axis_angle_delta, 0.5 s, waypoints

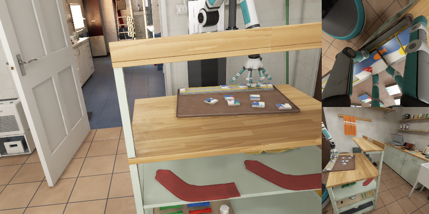R 454 200 39, 0 0 -100, 100 -3 0, 58, tips 0 -36 146, 110 -36 132, 21 31 146, -22 31 146, -110 -35 132. Base. Camera 1837 -216 496, -92 -8 -38, -5 99 -9

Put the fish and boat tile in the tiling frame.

position: 0.0 0.0 -0.7; gripper: 4.3; thumb: 0.0 1.4 -0.5; index: 0.0 0.0 0.0; middle: -0.6 -1.0 -0.4; ring: 0.6 -1.0 -0.4; little: 0.0 0.0 0.0
base: 0.0 0.0 0.0
